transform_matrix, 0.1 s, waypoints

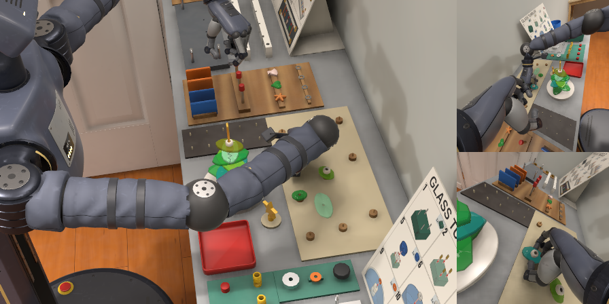R 592 50 834, -17 0 -98, 0 100 0, 15, tips 17 26 107, 17 66 108, 6 45 63, -10 43 56, -22 42 50. L 459 180 1047, -24 -25 -94, -74 67 1, 16, tips 17 -26 107, 18 -68 108, 7 -44 74, -9 -41 66, -21 -39 60. Camera 459 -1107 2012, -1 72 -69, 99 -7 -8
right matrix: -0.985 0.003 -0.173 0.592 0.003 1.000 -0.001 0.050 0.173 -0.002 -0.985 0.834; gripper: 0.015; thumb: 0.017 0.026 0.107; index: 0.017 0.066 0.108; middle: 0.006 0.045 0.063; ring: -0.010 0.043 0.056; little: -0.022 0.042 0.050
left matrix: -0.625 -0.743 -0.240 0.459 -0.700 0.669 -0.249 0.180 0.346 0.012 -0.938 1.047; gripper: 0.016; thumb: 0.017 -0.026 0.107; index: 0.018 -0.068 0.108; middle: 0.007 -0.044 0.074; ring: -0.009 -0.041 0.066; little: -0.021 -0.039 0.060

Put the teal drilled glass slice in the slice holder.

right matrix: -0.984 -0.007 -0.177 0.592 -0.006 1.000 -0.003 0.050 0.177 -0.002 -0.984 0.829; gripper: 0.000; thumb: 0.017 0.033 0.104; index: 0.019 0.056 0.104; ring: -0.010 0.044 0.056; little: -0.021 0.042 0.050
left matrix: -0.631 -0.737 -0.241 0.459 -0.694 0.676 -0.247 0.180 0.345 0.012 -0.938 1.047; thumb: 0.017 -0.025 0.107; index: 0.017 -0.068 0.108
